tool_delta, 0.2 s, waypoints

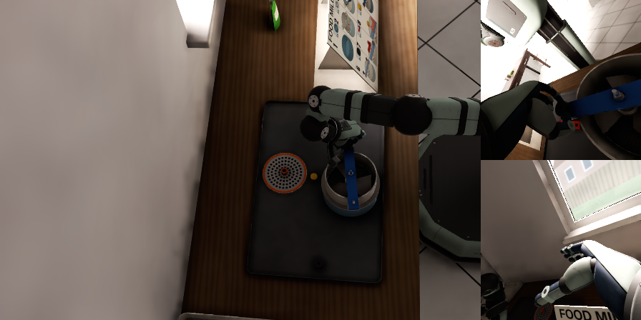R 61 1309 1060, -25 20 -95, -97 -8 23, 81, tips 13 -10 103, 18 89 104, 3 90 105, -11 90 102. L 94 1546 747, 0 100 -2, -86 -1 -50, 11, tips 14 -22 91, 17 -54 92, 5 -38 53, -8 -36 47. Base. Camera 2463, -12 90 42, 99 13 0

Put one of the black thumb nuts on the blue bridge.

R500500500 L501500500500500514489t501487494i501513493r500500500 B500500500
